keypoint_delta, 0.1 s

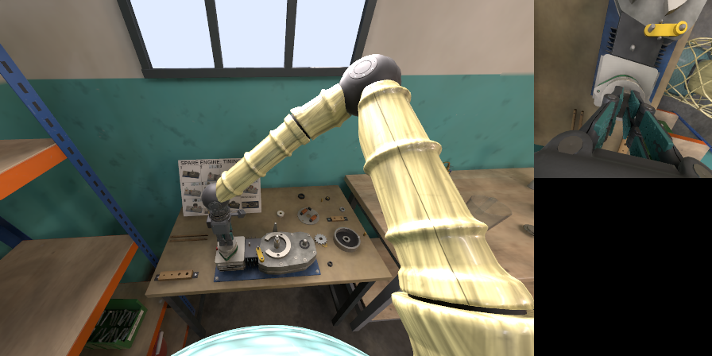R -160 617 404, -1 100 0, 6 0 -100, 12. Camera 1575, 0 61 79, 100 0 0

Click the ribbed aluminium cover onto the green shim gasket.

R500503500501500489500500512
